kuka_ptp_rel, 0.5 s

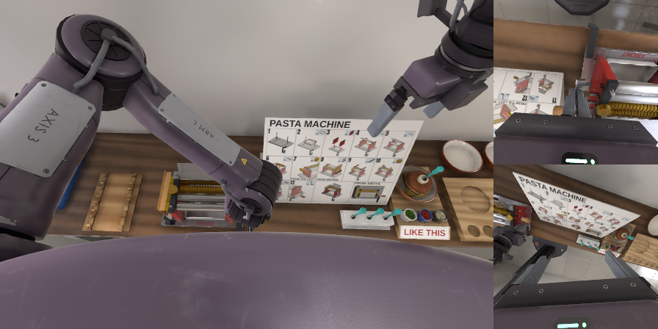R joints 156 58 -137 126 -83 31 127, 377 -278 437, 0 0 -100, 34 -94 0, 110. L joints 88 -4 -128 111 -63 -35 23, 328 -7 125, 36 -1 -93, 3 100 0, 3. Torso joints 931. Base. Head 0 63. Camera 119 -3 772, 45 0 -89, 0 -100 0

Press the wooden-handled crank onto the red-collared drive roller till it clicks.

L: PTP_REL {A1 0.54, A2 1.70, A3 -0.79, A4 1.68, A5 0.81, A6 -0.80, A7 -0.49}
L: GRIP(0.2)
